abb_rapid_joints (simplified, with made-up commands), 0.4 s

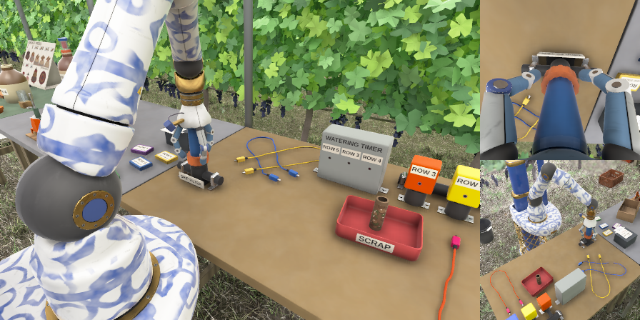R joints 1 31 33 108 -22 48 -19, 459 187 89, 0 0 -100, 46 89 0, 68, tips 0 -43 147, 37 21 147, -36 21 146. Torso joints 449. Base. Camera -49 -339 462, 70 52 -48, 59 -81 -2
MoveAbsJ [1.2,31.0,33.3,107.6,-22.4,48.2,-19.0], v10, fine, tool0;
g_MoveTo 68.4;
Set_thumb [0.0,-42.5,146.7];
Set_index [36.5,20.8,146.7];
Set_middle [-36.5,20.7,146.4];
Set_torso [449.1];
Set_base [0.0,0.0,0.0];

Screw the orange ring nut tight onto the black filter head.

MoveAbsJ [9.4,34.5,44.8,107.8,-31.3,50.7,-63.4], v150, fine, tool0;
g_MoveTo 68.8;
Set_thumb [0.0,-42.8,146.7];
Set_index [36.2,20.2,146.7];
Set_middle [-37.1,20.8,146.5];
Set_base [-0.1,0.1,0.0];
